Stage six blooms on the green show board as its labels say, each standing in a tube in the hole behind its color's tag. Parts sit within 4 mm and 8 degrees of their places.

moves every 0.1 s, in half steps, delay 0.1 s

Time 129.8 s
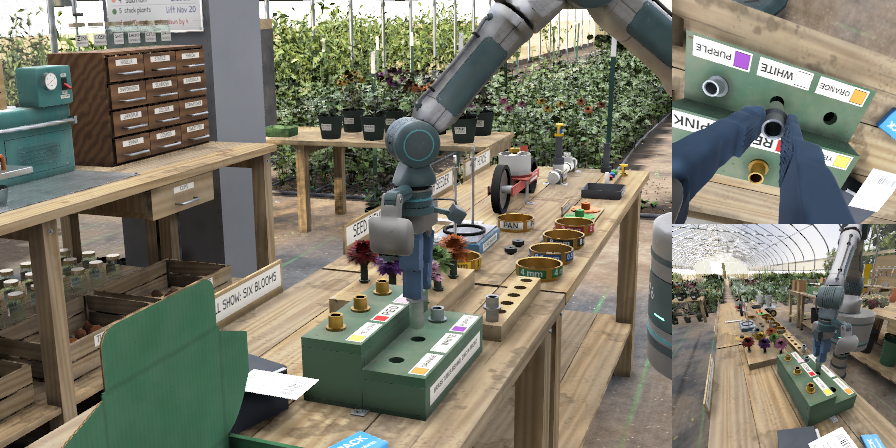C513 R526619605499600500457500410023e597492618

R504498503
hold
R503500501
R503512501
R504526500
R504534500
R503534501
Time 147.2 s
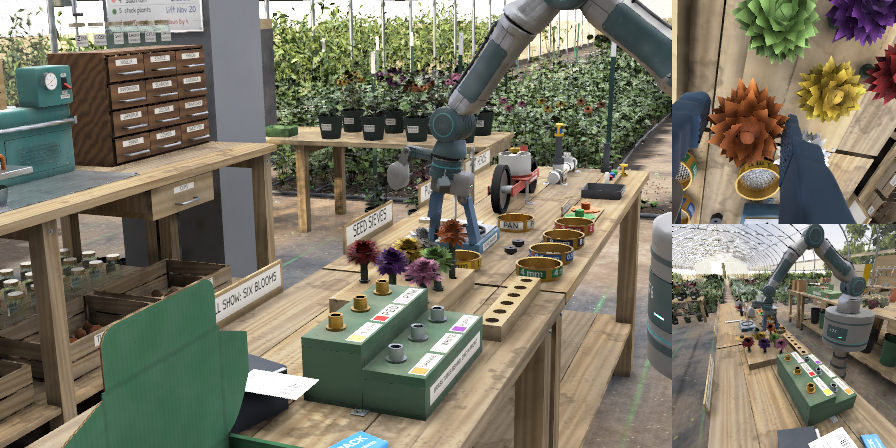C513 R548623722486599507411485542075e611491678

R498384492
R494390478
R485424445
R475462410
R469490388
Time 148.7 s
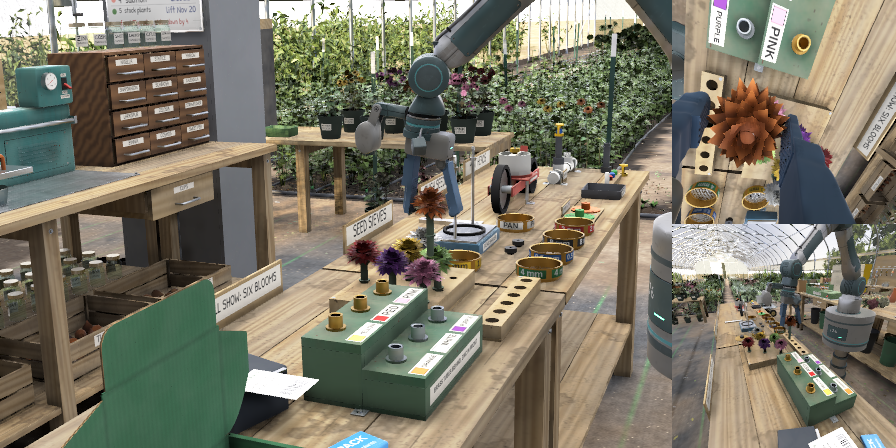C513 R530596661486599507411485543076e614476643

R469496388
R469498388
R469498388500500500500
R468498387
R468498387
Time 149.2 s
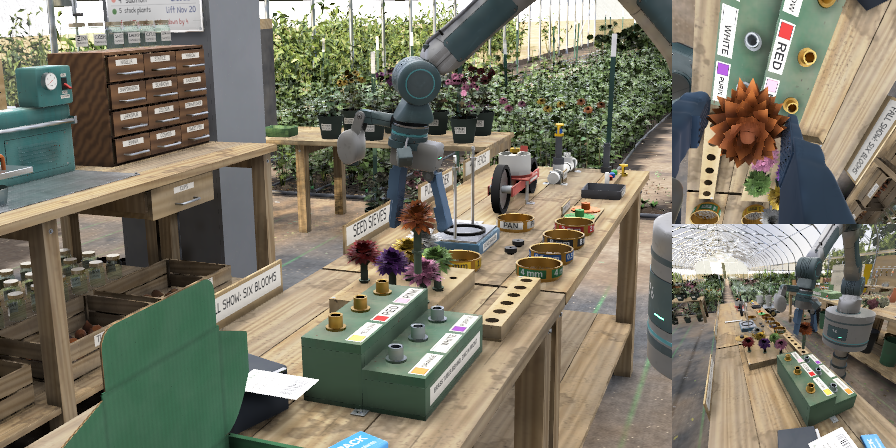C513 R521596629487599508411485542076e607480628

R469496388
R470498390
R467498389
R468504391
R474528408
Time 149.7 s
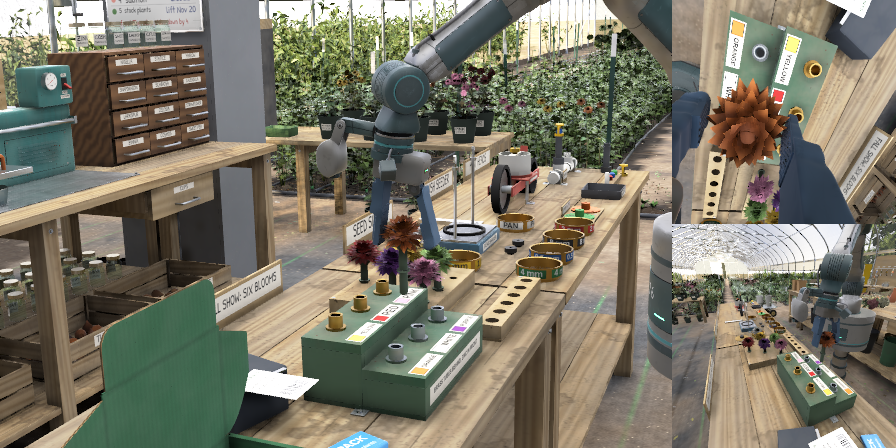C513 R513596604487599508411485543076e603486617

R483552431
R492560464
R499548489
R504526503
hold
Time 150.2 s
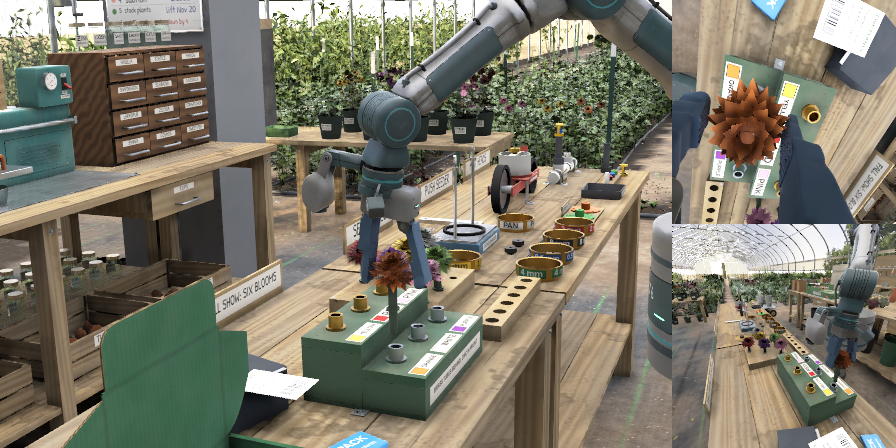C513 R508608588487599507411485542076e596497609

hold
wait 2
R502498504
R503498505
hold
R503496505
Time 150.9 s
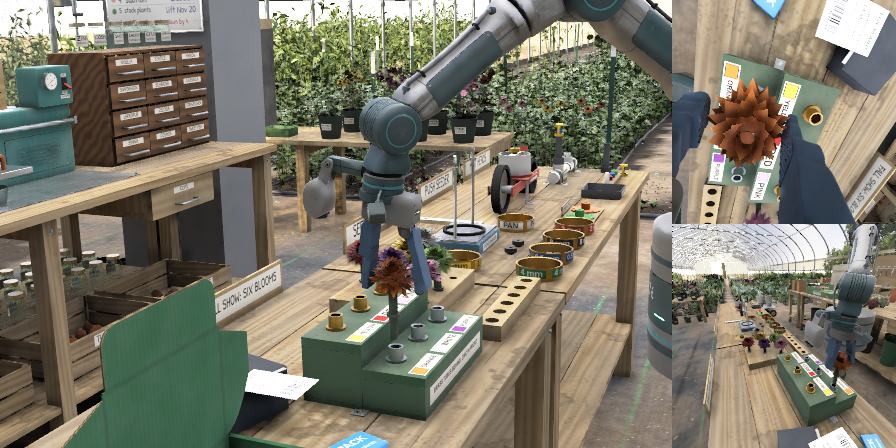C513 R508608589487599507411485542076e595497609

hold
hold
hold
R507506501
R511516499
R509524500
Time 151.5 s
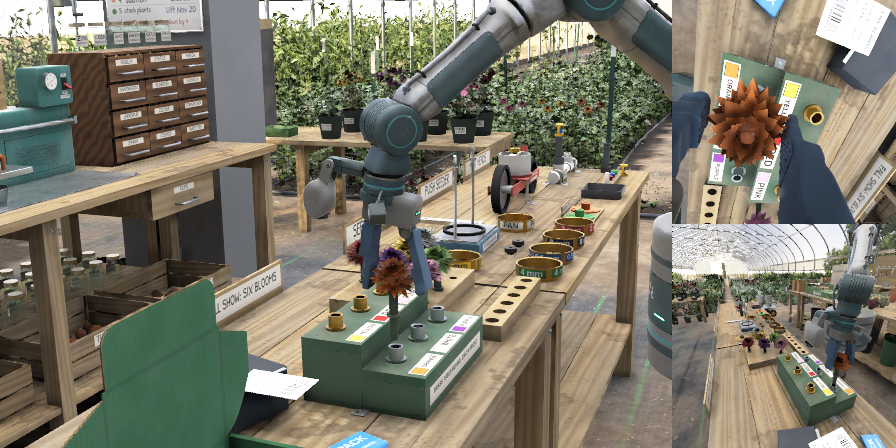C513 R509609589487599507411485542076e595497609

R505526502
R502532504
R501540502
R501538502
R501530502500500500514
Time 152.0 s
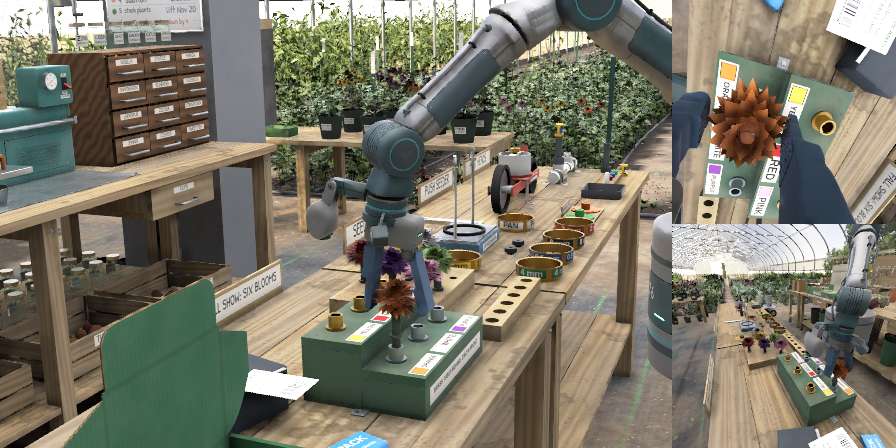C513 R509619589487599507411485542076e593500608

R499512503
R498502505
R492496506
R488498508
R490498507
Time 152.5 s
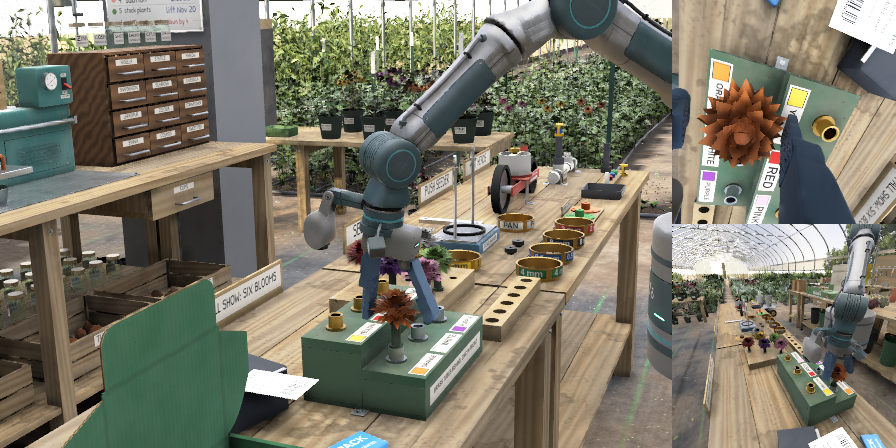C513 R508622589487599507411485542090e591503608

hold
hold
hold
R504478503
R502456504
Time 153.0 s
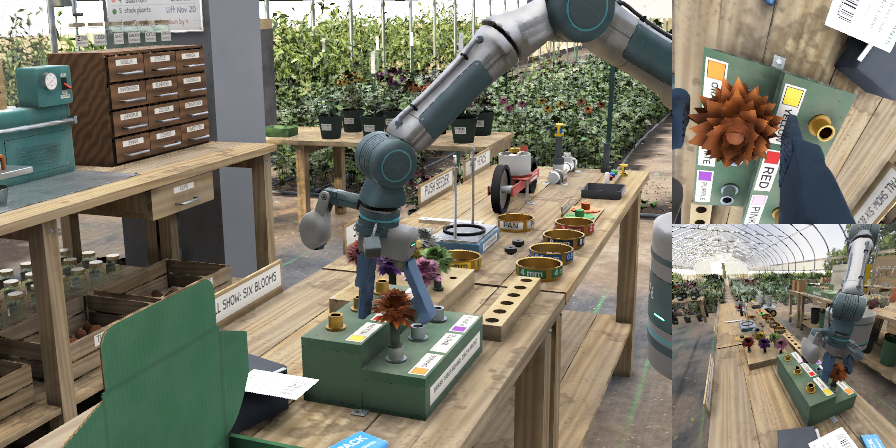C513 R507621590487599507411485542090e590504608

R504426514
R507416530
R512436563
R518470593499500498500
R520498612
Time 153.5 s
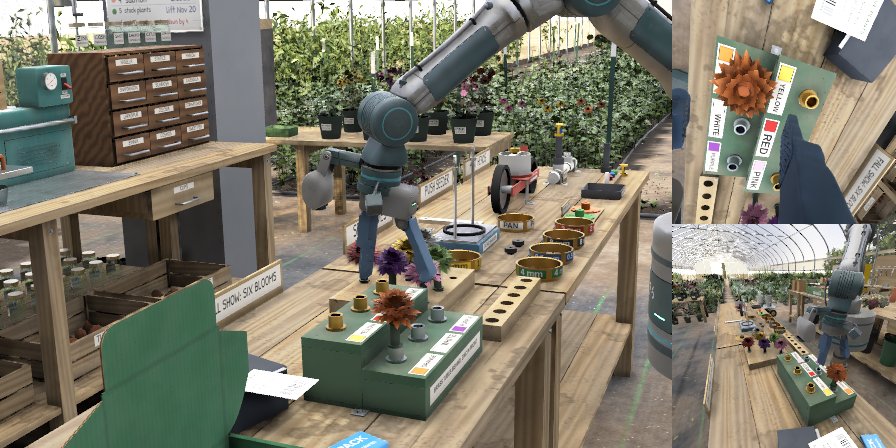C513 R508606598487599507411485542090e596495612

R521504614499500498500
R522506611
R522506611
R521506611
R522508613499500498500
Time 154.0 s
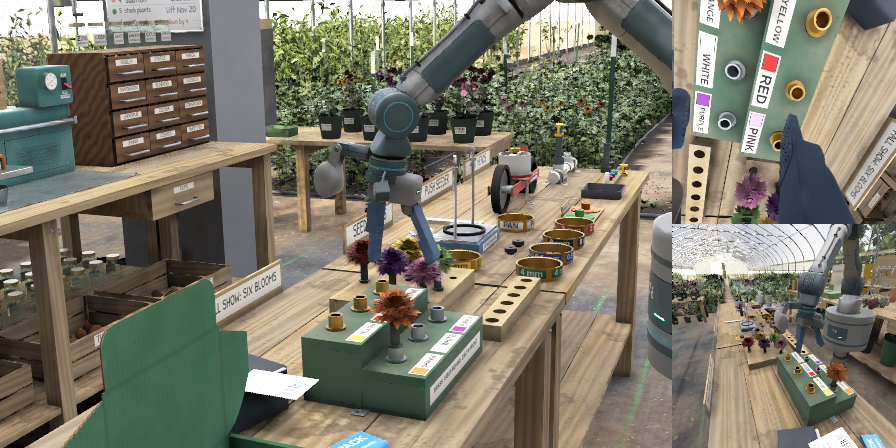C513 R513608626487599506411486542090e598489627

R521508611
R520508612
R521506611
R521506611
R520506610
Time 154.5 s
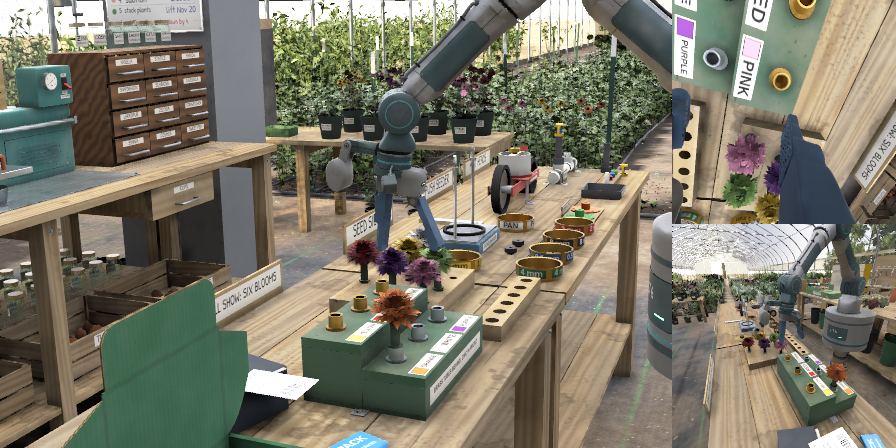C513 R518611655488599505410487542090e599488641

R520508610499500498500
R520508610
R521506612
R522508609
R522506609502500499500
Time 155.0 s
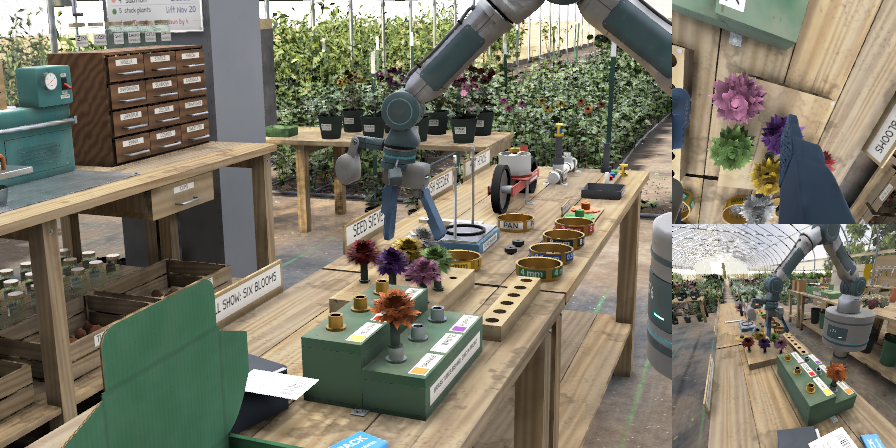C513 R523613686489599504410488542090e601491658

R520506610
R520508610
R520508610
R519506608500502500500
R521506607
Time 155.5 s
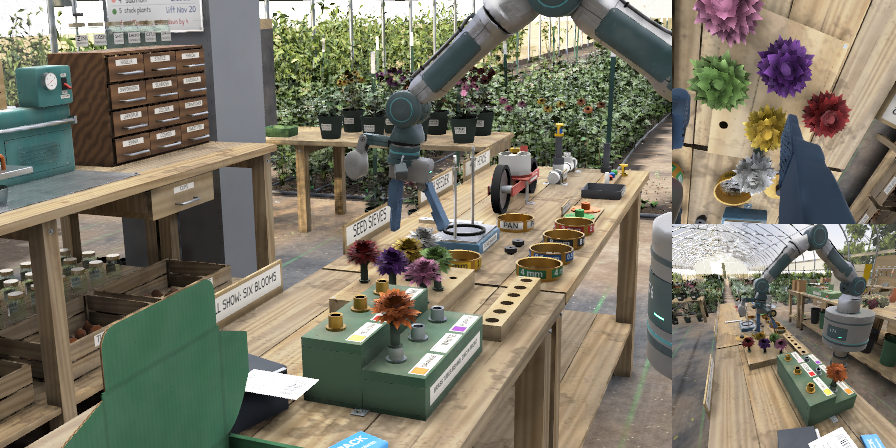C513 R527616711490599505410489542090e602495670

R522508607501500497500
R521508605
R517506598
R516504576
R511500552
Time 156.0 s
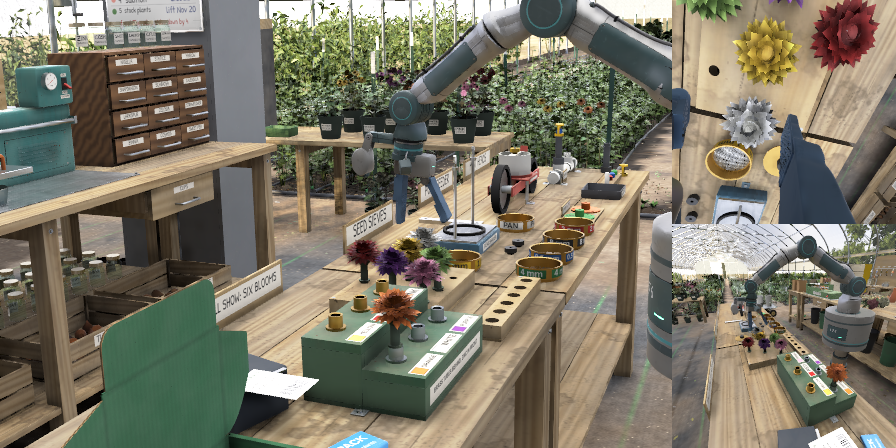C513 R532618740491600504410490542090e603506687

R507498523
hold
R502498499
hold
hold
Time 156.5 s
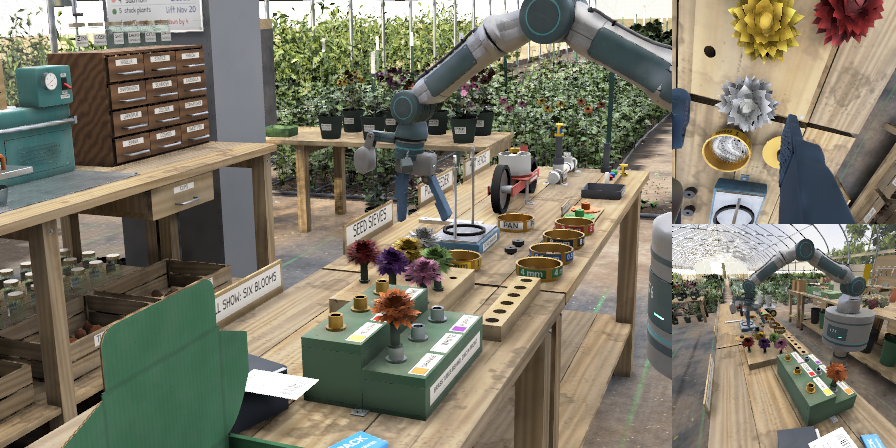C513 R533618743491600505410490543090e604508689

hold
R503496496
R503496492
hold
hold
hold
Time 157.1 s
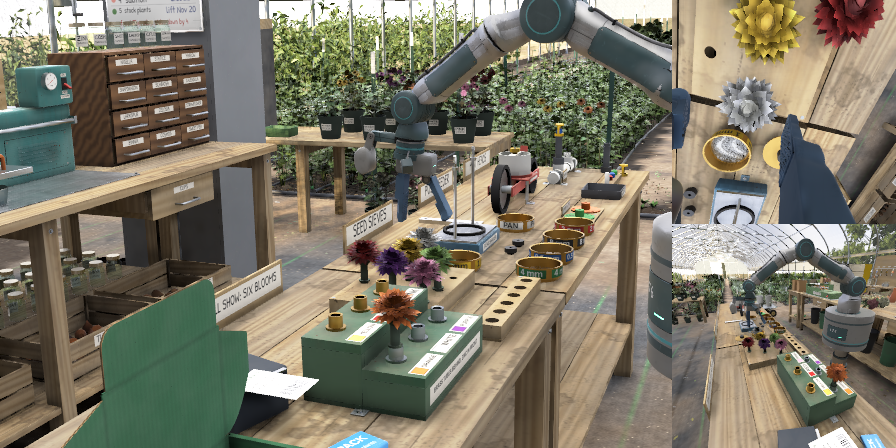C513 R533618743491599505410490543090e604507688

R504516500
R508538503
R508562503
R503566501
R503556496
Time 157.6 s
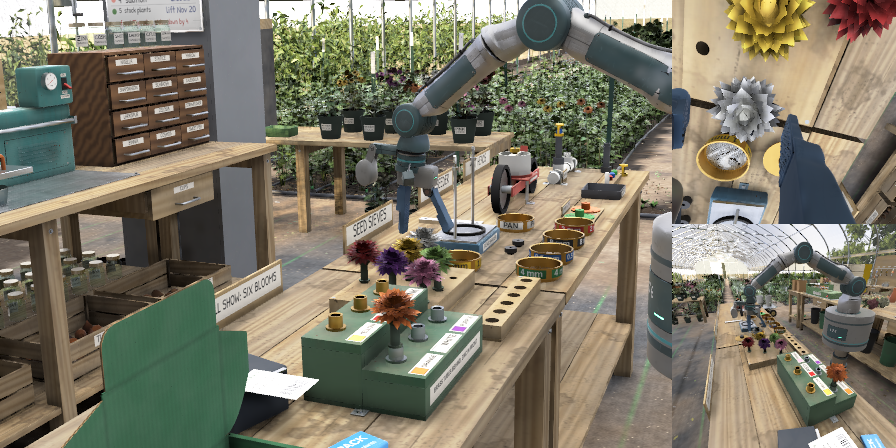C513 R534627743491600504410490543090e602511690

R501538497
R501516497
R500504500500500500485
R505502497
R513502494
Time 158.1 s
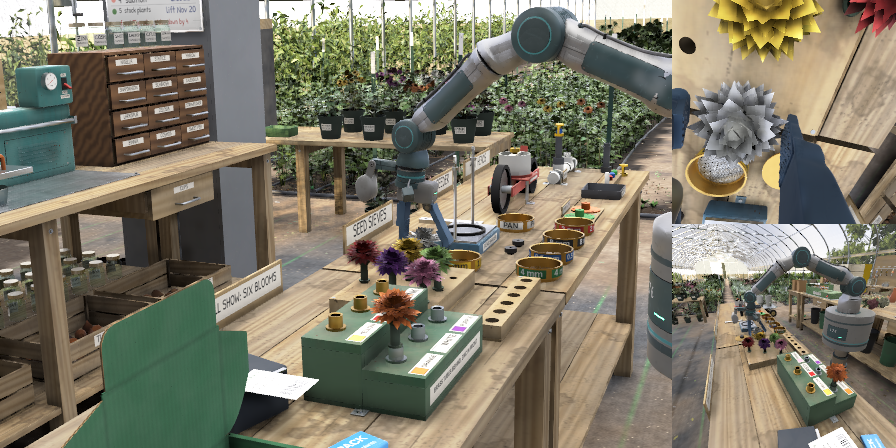C513 R533634743492600504410491543088e600517691

R512500492
hold
hold
hold
hold
